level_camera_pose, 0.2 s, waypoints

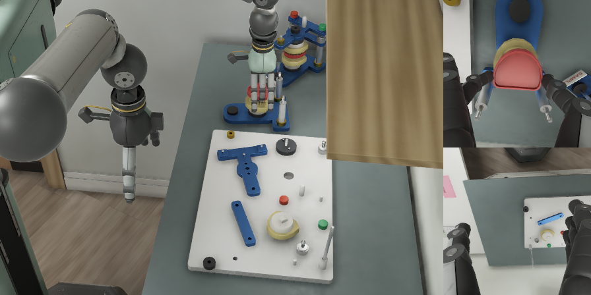R -163 844 823, 0 100 0, 9 0 100, 126, tips 0 -75 145, 23 74 147, 0 74 147, -23 74 147. L 110 1118 1397, 1 100 2, -2 -2 100, 63, tips 0 42 145, 23 -86 142, 0 -38 146, -23 -79 145. Base. Camera 1223, 0 70 72, 100 0 0
R459711456500600500509500600126t500500500i500500500m500500500r500500500 L528779599501600502498498600063t500500500i500500500m500500500r500500500 B500500500

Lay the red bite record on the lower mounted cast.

R459711455500600500509500600126 L528779599500600502498498600049t500488498i500497497m500518497
